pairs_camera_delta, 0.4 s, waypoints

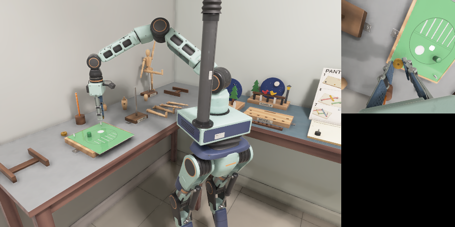R -369 8 1153, -1 92 40, 8 40 -91, 28. Base. Camera 1438, 1 -92 -40

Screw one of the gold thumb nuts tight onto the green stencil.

position x=-2 y=+8 z=+6 rotation rx=-0.1 ry=+0.1 rz=+0.4 grip=-28 | base forward=+0 left=+0 turn_left=+0.0
